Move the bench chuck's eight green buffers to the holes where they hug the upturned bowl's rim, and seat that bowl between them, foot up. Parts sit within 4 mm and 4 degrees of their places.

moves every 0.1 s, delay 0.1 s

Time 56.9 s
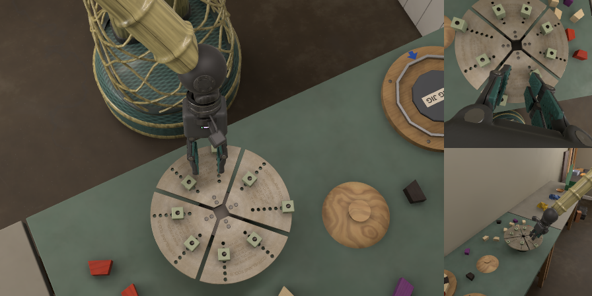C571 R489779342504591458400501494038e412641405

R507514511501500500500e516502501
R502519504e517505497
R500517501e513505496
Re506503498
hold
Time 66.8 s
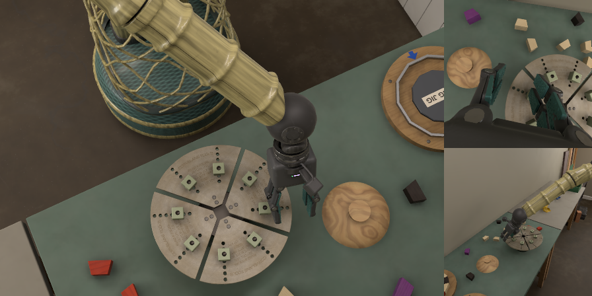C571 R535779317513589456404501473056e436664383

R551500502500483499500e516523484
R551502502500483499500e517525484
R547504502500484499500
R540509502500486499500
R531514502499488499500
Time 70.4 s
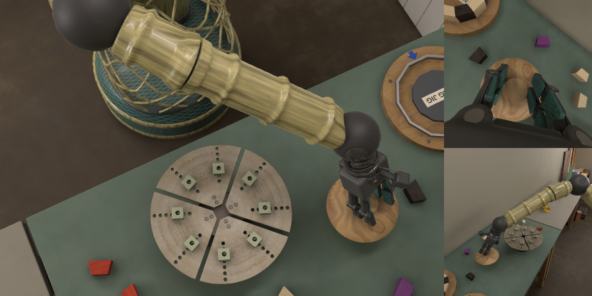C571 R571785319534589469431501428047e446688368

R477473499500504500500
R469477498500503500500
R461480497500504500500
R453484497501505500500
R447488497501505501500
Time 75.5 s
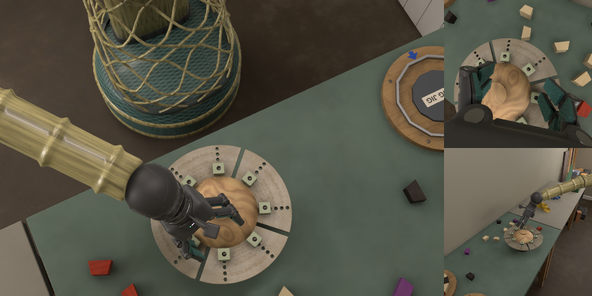C571 R491777302544589487427527437090e364690363

R501499501
hold
R500505500
R501513501
R501517501
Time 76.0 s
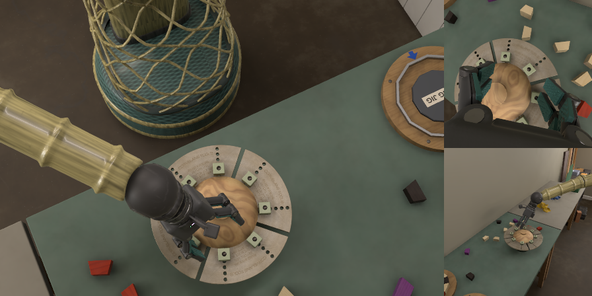C571 R491777303544589487427527437090e364690362

R500516500
R500512500
R501510501
R501510502
R501510502
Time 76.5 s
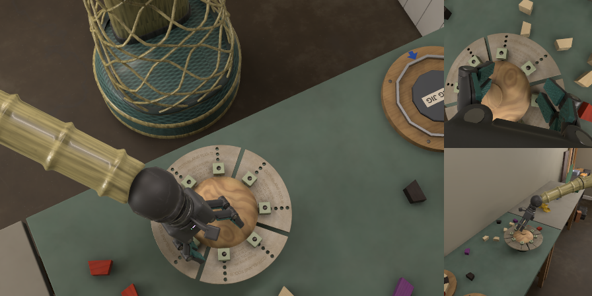C571 R491783302543589486427526437091e366691361

R501502502
R501487502
R501481502e497493505
R500485501
hold
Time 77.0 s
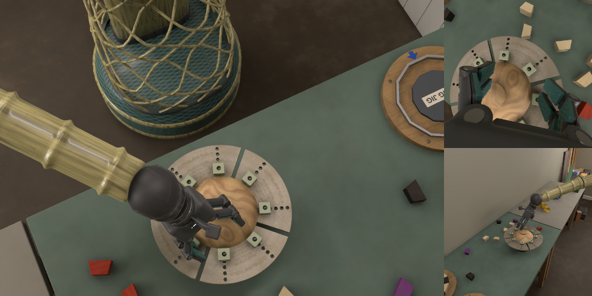C571 R491778303544589487427527437090e365689363

hold
hold
R501487502498500502522
R502475504495501504500
R504470508494501505500
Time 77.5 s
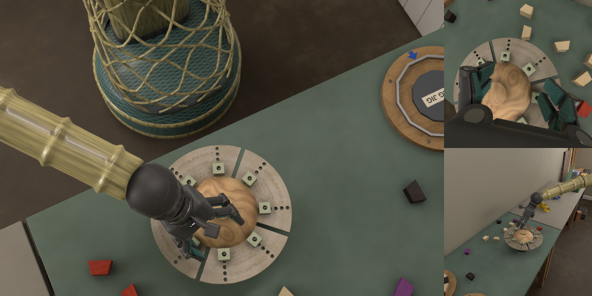C571 R491776303543589486427526437090e365688363

R507470514493500506500
R510469520492500506500
R513468525492501507500
R512470525492501507500
R511476522493500506500
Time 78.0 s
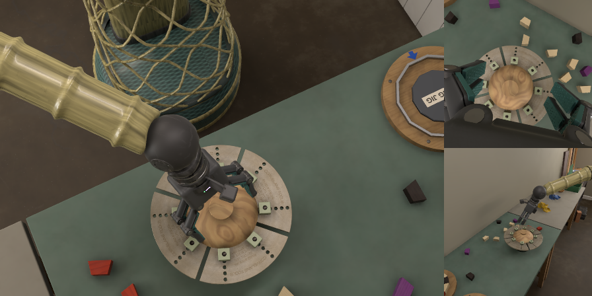C571 R495759311533590473424509436112e372670374

R506487512
hold
hold
R500500500
hold
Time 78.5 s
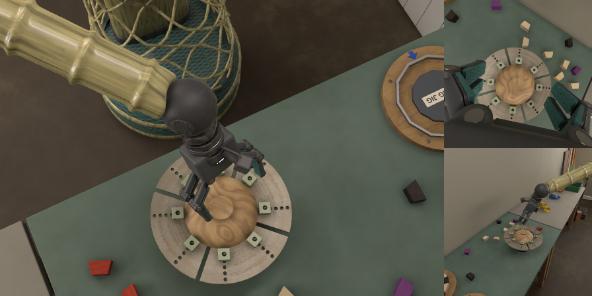C571 R498752317529590468424501435112e376663379

hold
R501500500
R501500501
hold
hold
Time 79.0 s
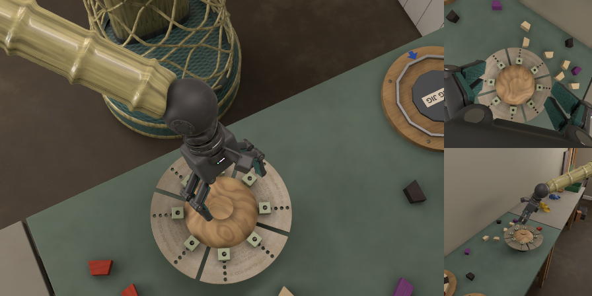C571 R498752318529590468424501435112e377663380

hold
hold
hold
hold
hold
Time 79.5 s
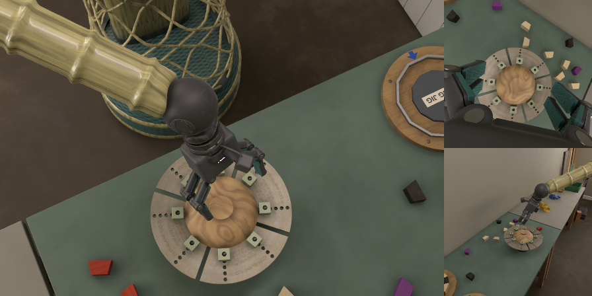C571 R498752318529590468424501435112e377663380

hold
hold
hold
hold
hold
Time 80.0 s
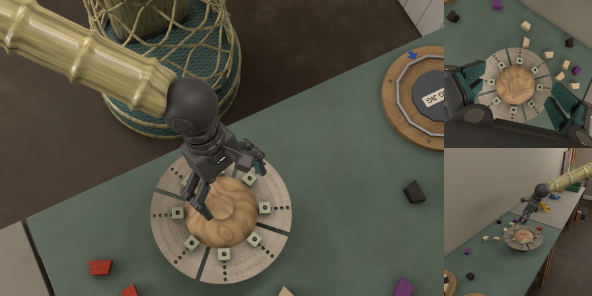C571 R498752318529590468424501435112e377663380

done
